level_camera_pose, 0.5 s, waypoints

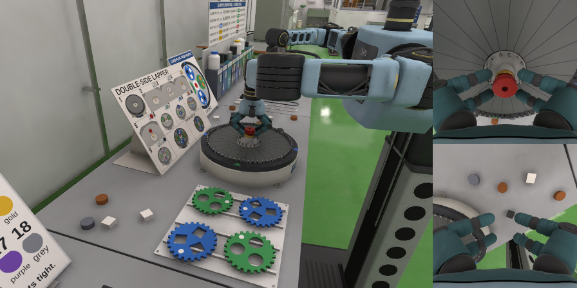R 234 350 1121, 0 100 0, 83 0 55, 26, tips 19 -21 109, 19 21 109, -19 21 109, -19 -21 109. L 124 414 851, 0 100 0, -99 0 13, 33, tips 19 24 109, 19 -25 109, -19 -25 109, -19 25 109. Base. Camera 503, 1 47 88, 100 -3 0
R558588530500600500583500555026t500500500i500500500m500500500r500500500 L531603463500600500401500513033t500500500i500500500m500500500r500500500 B500500500

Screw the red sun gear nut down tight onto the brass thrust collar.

R558588530500600499583500555026 L531603463500600500455500411017t500492500i500509500m500509500r500491500
